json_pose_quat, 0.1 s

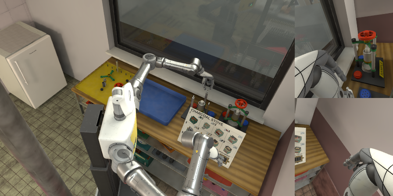R 533 -177 1255, 0 0 -100, 100 0 0, 104, tips 9 -10 133, 25 112 135, 6 113 135, -11 113 131. L 637 559 1055, 8 -34 -94, -98 -19 -1, 13, tips 15 -29 135, 16 -72 136, 7 -47 79, -11 -43 71. Base. Camera 280 -812 2407, -6 67 -74, 100 8 -1
{"right": {"position": [0.533, -0.177, 1.255], "rotation": [0.000, 0.707, 0.707, -0.001], "gripper": 0.104, "thumb": [0.009, -0.010, 0.133], "index": [0.025, 0.112, 0.135], "middle": [0.006, 0.113, 0.135], "ring": [-0.011, 0.113, 0.131]}, "left": {"position": [0.637, 0.559, 1.055], "rotation": [0.107, 0.759, -0.627, 0.139], "gripper": 0.013, "thumb": [0.015, -0.029, 0.135], "index": [0.016, -0.072, 0.136], "middle": [0.007, -0.047, 0.079], "ring": [-0.011, -0.043, 0.071]}, "base": [0.000, 0.000, 0.000]}

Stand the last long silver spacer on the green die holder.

{"right": {"middle": [0.007, 0.113, 0.135]}, "left": {"position": [0.633, 0.560, 1.082], "rotation": [0.113, 0.750, -0.638, 0.135], "gripper": 0.019, "thumb": [0.015, -0.025, 0.134], "index": [0.016, -0.076, 0.136], "middle": [0.007, -0.047, 0.080], "ring": [-0.011, -0.043, 0.072]}}
